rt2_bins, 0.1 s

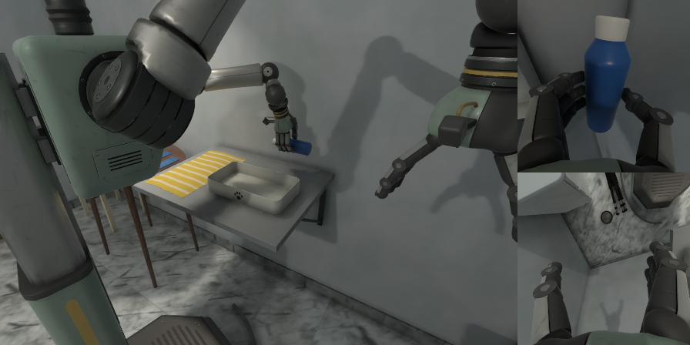R 312 -580 1144, 0 0 -100, 0 100 0, 126, tips 0 -75 145, 23 74 147, 0 74 147, -23 74 147. L 726 44 944, 39 -3 -92, 90 24 38, 49, tips 0 34 144, 23 -33 146, 0 -33 146, -23 -33 146. Base. Camera -54 -623 1338, 59 66 -46, 74 -67 -2

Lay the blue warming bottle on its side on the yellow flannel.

0 128 128 128 128 128 128 0 128 128 128 128 128 128 128 128 128 128 128 128 128 128 128 128 128 128 185 128 128 128 128 128 128 128 128 128 128 128 128 128 128 130
